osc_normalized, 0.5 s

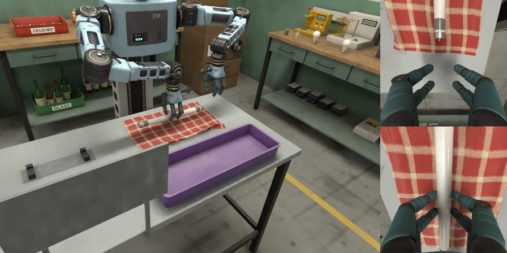R 338 8 42, 0 0 -100, 100 0 0, 21, tips 19 -17 131, 19 20 131, -19 19 131, -19 -18 131. L 329 244 110, 0 0 -100, -100 0 0, 36, tips 18 26 131, 19 -26 131, -19 -26 131, -19 26 131. Base. Camera 1205 -506 673, -67 48 -56, 54 84 6

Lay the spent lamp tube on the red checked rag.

[0.001, 0.001, -0.095, 0.000, 0.000, 0.000, 0.55, 0.000, -0.092, 0.026, 0.000, 0.130, 0.041, 0.000, 0.132, 0.041, 0.000, -0.118, 0.037, 0.000, 0.000, 0.000, 0.000, 0.000, 0.000, 0.35, 0.000, 0.000, 0.000, 0.000, 0.000, 0.000, 0.000, 0.000, 0.000, 0.000, 0.000, 0.000, 0.000, 0.000, 0.000]
